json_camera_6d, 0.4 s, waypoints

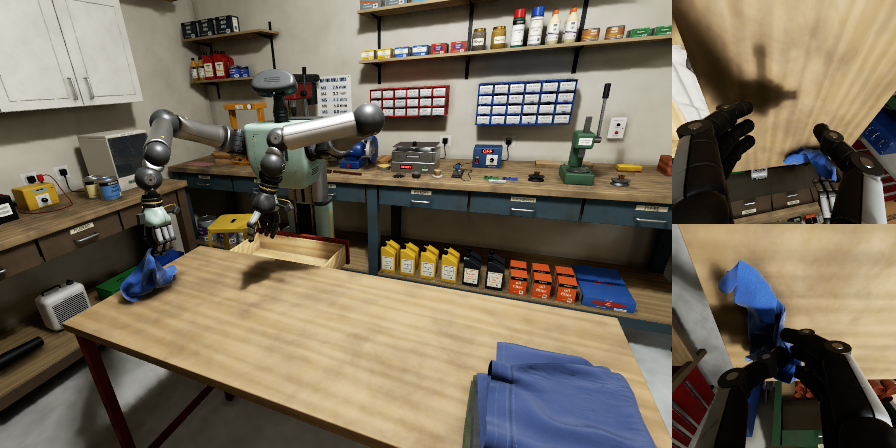R -578 84 1142, 0 96 26, 93 10 -35, 1, tips 0 -5 142, 23 5 144, 0 13 147, -23 6 144. L -251 34 1151, -23 93 28, -38 17 -91, 69, tips 0 44 145, 23 -43 146, 0 -42 146, -23 -42 146. Base. Camera 1463, -5 -93 -37
{"right": {"position": [-0.578, 0.084, 1.142], "rotation": [0.367, -0.246, 0.897, 0.930, 0.098, -0.353], "gripper": 0.001, "thumb": [0.000, -0.005, 0.142], "index": [0.023, 0.005, 0.144], "middle": [0.000, 0.013, 0.147], "ring": [-0.023, 0.006, 0.144]}, "left": {"position": [-0.251, 0.034, 1.151], "rotation": [0.894, 0.318, -0.315, -0.381, 0.173, -0.908], "gripper": 0.069, "thumb": [0.000, 0.044, 0.145], "index": [0.023, -0.043, 0.146], "middle": [0.000, -0.042, 0.146], "ring": [-0.023, -0.042, 0.146]}, "base": [0.000, 0.000, 0.000]}

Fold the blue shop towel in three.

{"right": {"position": [-0.578, 0.037, 1.125], "rotation": [0.133, -0.209, 0.969, 0.990, 0.066, -0.121], "gripper": 0.000, "thumb": [0.000, 0.004, 0.138], "index": [0.023, 0.003, 0.143], "middle": [0.000, 0.003, 0.144], "ring": [-0.023, 0.005, 0.144]}, "left": {"position": [-0.260, 0.042, 1.143], "rotation": [0.876, 0.397, -0.272, -0.364, 0.177, -0.914], "gripper": 0.070, "thumb": [0.000, 0.044, 0.145], "index": [0.023, -0.043, 0.146], "middle": [0.000, -0.043, 0.146], "ring": [-0.023, -0.043, 0.146]}, "base": [0.000, 0.000, 0.000]}
